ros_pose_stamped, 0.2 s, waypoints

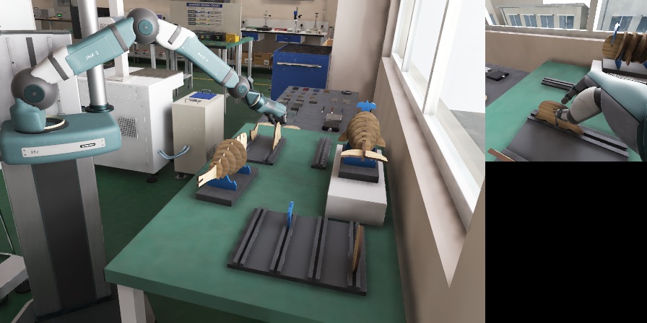R 77 780 113, -46 44 -77, 70 72 0, 7, tips 15 31 125, 16 62 125, 7 44 74. Base. Camera 1232 22 541, -81 43 -40, 46 89 3
pose: {position: {x: 0.0767, y: 0.7804, z: 0.1134}, orientation: {x: -0.353, y: -0.872, z: -0.127, w: 0.313}}
gripper: {position: 0.0071}
thumb: {thumb_x: 0.0150, thumb_y: 0.0311, thumb_z: 0.1247}
index: {index_x: 0.0155, index_y: 0.0623, index_z: 0.1254}
middle: {middle_x: 0.0065, middle_y: 0.0441, middle_z: 0.0742}
base: {forward: 0.0000, left: 0.0000, turn_left: 0.000}

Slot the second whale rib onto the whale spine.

pose: {position: {x: 0.0776, y: 0.7803, z: 0.1143}, orientation: {x: -0.353, y: -0.872, z: -0.127, w: 0.313}}
gripper: {position: 0.0000}
thumb: {thumb_x: 0.0151, thumb_y: 0.0393, thumb_z: 0.1248}
index: {index_x: 0.0160, index_y: 0.0554, index_z: 0.1255}
middle: {middle_x: 0.0065, middle_y: 0.0441, middle_z: 0.0743}
base: {forward: 0.0000, left: 0.0000, turn_left: 0.001}
